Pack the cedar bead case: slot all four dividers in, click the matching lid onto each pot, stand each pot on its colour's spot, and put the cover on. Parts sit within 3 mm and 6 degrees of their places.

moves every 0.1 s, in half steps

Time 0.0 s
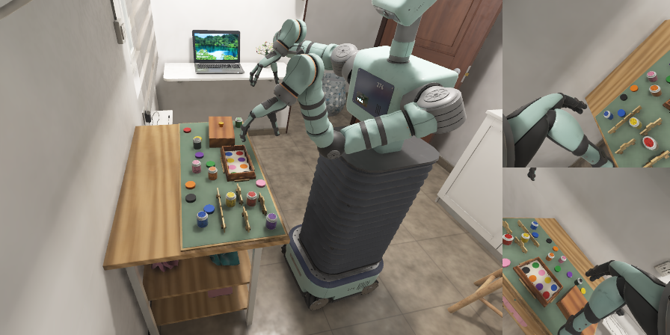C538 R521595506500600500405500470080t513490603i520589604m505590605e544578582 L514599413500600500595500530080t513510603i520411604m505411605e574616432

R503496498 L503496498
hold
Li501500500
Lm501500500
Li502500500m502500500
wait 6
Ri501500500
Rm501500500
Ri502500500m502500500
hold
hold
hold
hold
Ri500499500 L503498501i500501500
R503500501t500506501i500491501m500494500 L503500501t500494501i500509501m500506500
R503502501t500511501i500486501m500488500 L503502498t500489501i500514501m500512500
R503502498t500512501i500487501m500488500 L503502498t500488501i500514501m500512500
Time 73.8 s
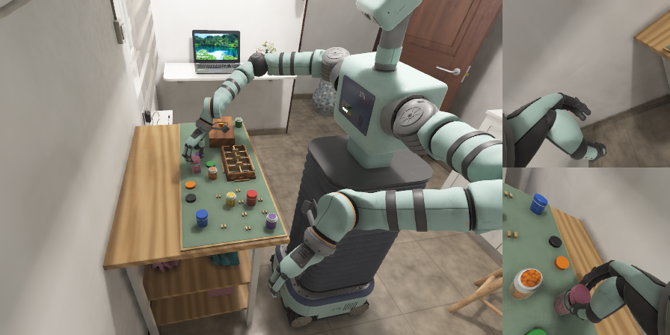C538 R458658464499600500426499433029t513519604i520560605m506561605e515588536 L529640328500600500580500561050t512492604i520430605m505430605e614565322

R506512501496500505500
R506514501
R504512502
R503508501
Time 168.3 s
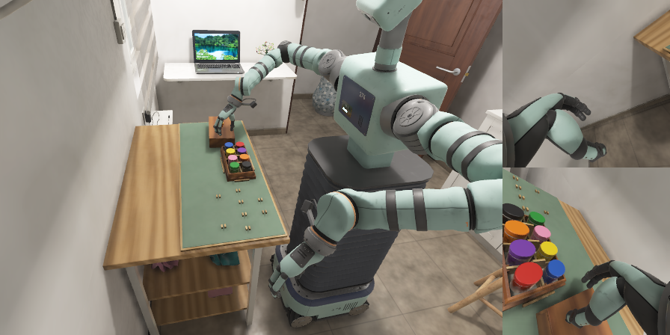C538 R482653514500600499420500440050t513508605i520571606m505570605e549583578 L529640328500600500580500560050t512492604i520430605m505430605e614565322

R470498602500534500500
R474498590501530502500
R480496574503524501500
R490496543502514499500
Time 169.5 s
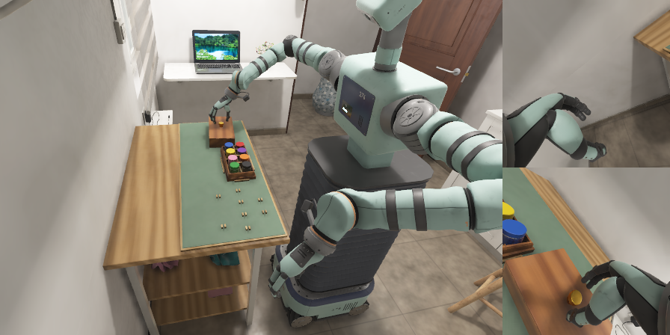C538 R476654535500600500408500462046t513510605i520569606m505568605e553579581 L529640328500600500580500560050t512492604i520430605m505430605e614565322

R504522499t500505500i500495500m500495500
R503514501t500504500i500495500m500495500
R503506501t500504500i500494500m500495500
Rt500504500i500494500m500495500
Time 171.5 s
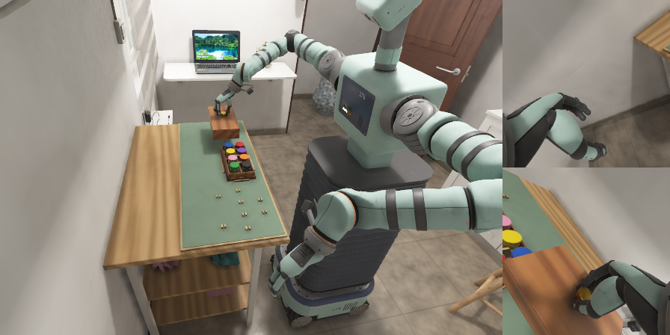C538 R480641525500600500408500461012t512525604i521549606m505550605e554573581 L529640328500600500580500561050t512492604i520430605m505430605e614565322

R535484409
R536494408499496498500e462530480
R538496406
R540496405498496501500
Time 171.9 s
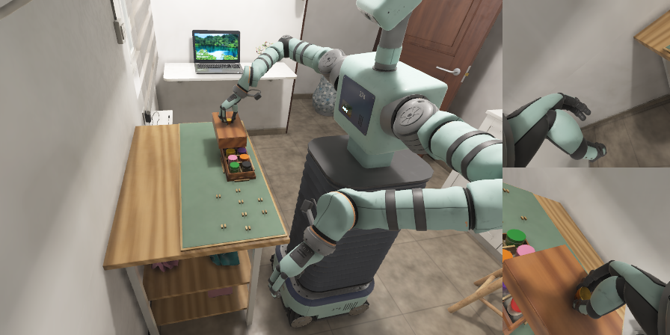C538 R488639504500600500409500458012t512525604i521549606m505550605e546579576 L529640328500600500580500561050t512492604i520430605m505430605e614565322

R540496405498496501500
R537500409499496498500
R535508413
R530520427500496500500
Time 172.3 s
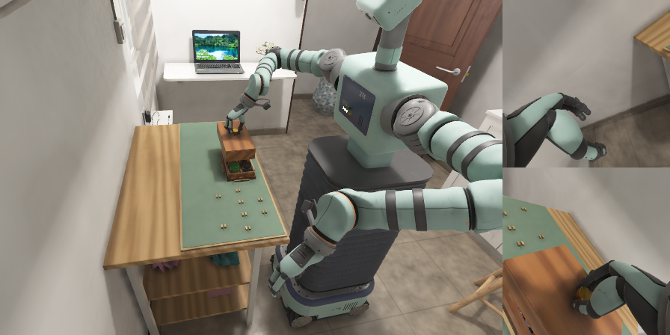C538 R495640484501600500410501456012t512525604i521549606m505550605e535590566 L529640328500600500580500561050t512492604i520430605m505430605e614565322

R518540459t503510498i498493498m500496499
R508546487
R504526502
hold
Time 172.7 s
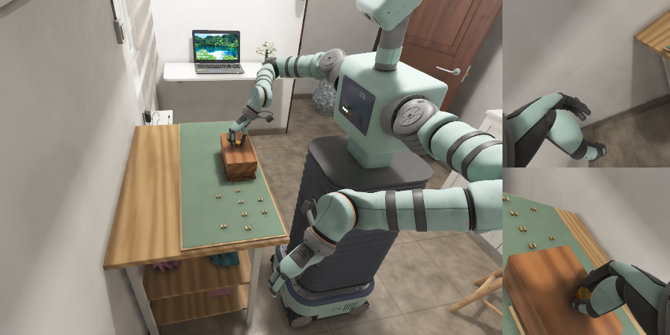C538 R498649478501600500411500455012t514525605i520550606m505550605e533598562 L529640328500600500580500560050t512492604i520430605m505430605e614565322

hold
hold
R501498502498498501500
R503500501496498501500
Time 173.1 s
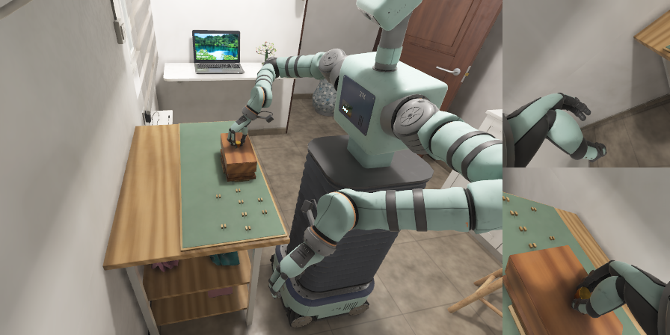C538 R497649478500600500411500454012t514525605i520550606m505550605e534598562 L529640328500600500580500561050t512492604i520430605m505430605e614565322

R504502502494498499500
R502506503t500511497m500497498
R501508502
R503508501
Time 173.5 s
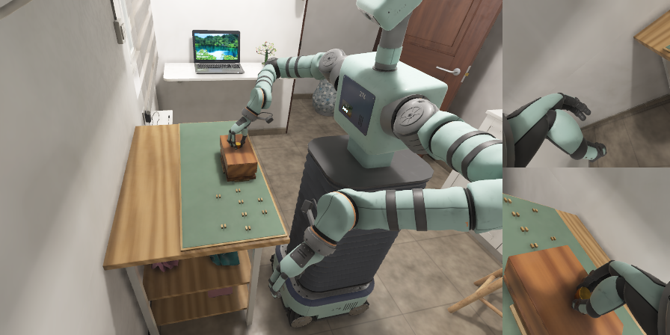C538 R498651478501600497411499454012t513525605i520550606m505550605e535599563 L529640328500600500580500561050t512492604i520430605m505430605e614565322

R503508501
R503508501
R503506501
R501506502
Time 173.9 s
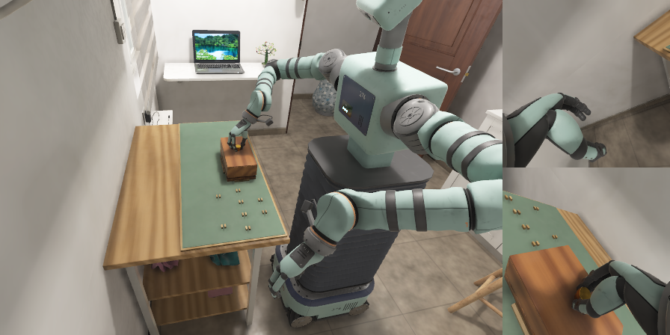C538 R498653478501600497411499454012t513525605i520550606m505550605e535601563 L529640328500600500580500561050t512492604i520430605m505430605e614565322

R501508502
R501506502
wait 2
Rt501508498i499495498m500497499
R503496501t500503500i500498500m500499500
Rt500499500i500501500m500501500
Rt500499500i500501500m500501500
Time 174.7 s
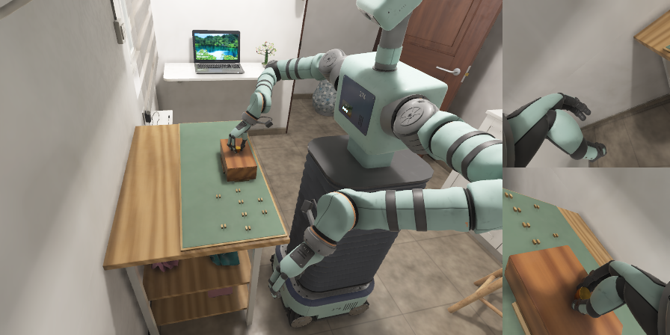C538 R498655478501600497411499454015t513524605i520551606m505552606e535602563 L529640328500600500580500561050t512492604i520430605m505430605e614565322

Rt500498500i500502500m500502500
Rt500498500i500502500m500502500
R502496503t500495499i500507499m500506499
R502492503t500490500i499513499m500511500
R501478502t500486500i499516499m500515500
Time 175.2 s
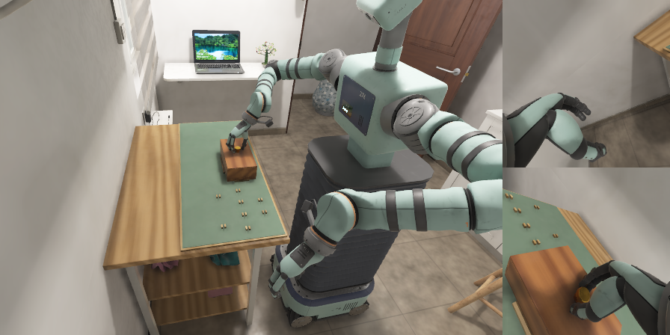C538 R498654478501600497411499454032t513516605i520561606m505561605e535601563 L529640328500600500580500561050t512492604i520430605m505430605e614565322

R499458503t500489500i500513500m500512500
R499436513i500507500
R496424529m500503500
R487434559503500501500
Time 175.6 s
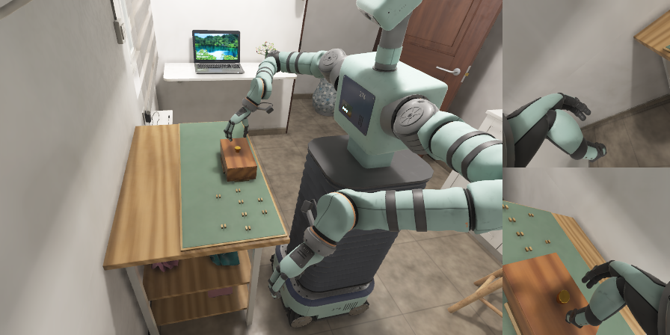C538 R497640483500600497411499454050t513508605i520571606m505570605e536592566 L529640328500600500580500560050t512492604i520430605m505430605e614565322

R479454587
R476474601503500501500
R474490605
R476496593
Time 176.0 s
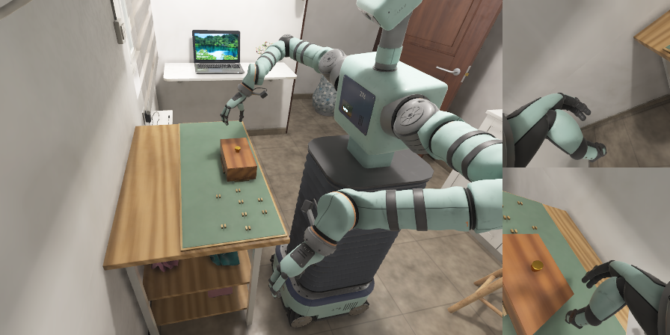C538 R491636505500600499411500454050t513508605i520571606m505570605e548577577 L529640328500600500580500560050t512492604i520430605m505430605e614565322

R483498574503500501500
R490498543
hold
hold
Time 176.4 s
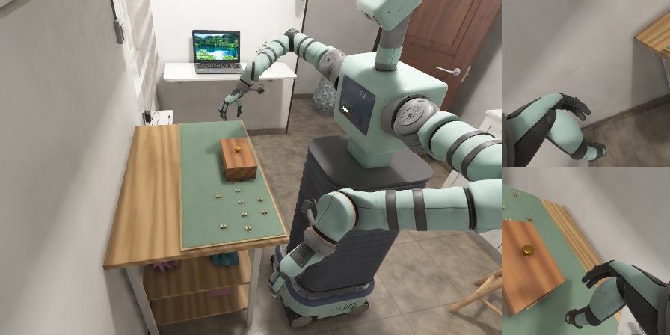C538 R489636512500600500411500454050t513508605i520571606m505570605e553572580 L529640328500600500580500561050t512492604i520430605m505430605e614565322

hold
hold
hold
hold
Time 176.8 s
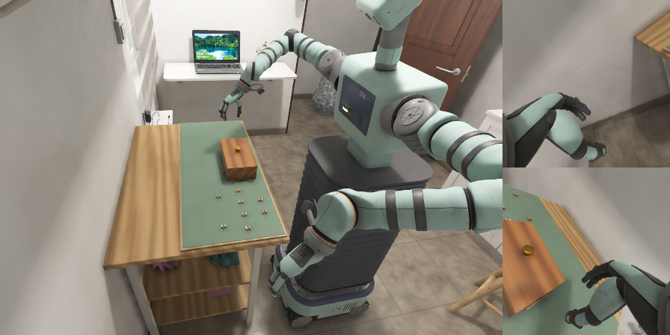C538 R489636512500600500411500454050t513508605i520571606m505570605e553572580 L529640328500600500580500560050t512492604i520430605m505430605e614565322

hold
hold
hold
hold
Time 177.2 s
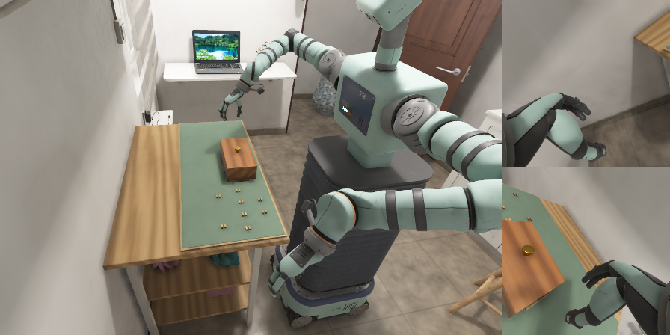C538 R489636512500600500411500454050t513508605i520571606m505570605e553572580 L529640328500600500580500561050t512492604i520430605m505430605e614565322

done
